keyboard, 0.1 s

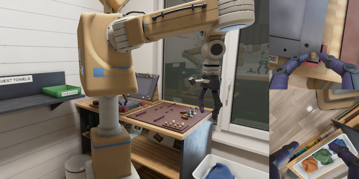R 281 218 652, 0 100 0, -17 0 99, 61, tips 0 -39 146, 0 38 147. L -93 371 1324, 18 93 33, 88 0 -48, 18, tips 0 18 146, 0 -17 147. Base. Camera 1310, 0 19 98, 100 0 0

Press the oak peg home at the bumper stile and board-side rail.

R> x1 L> x1
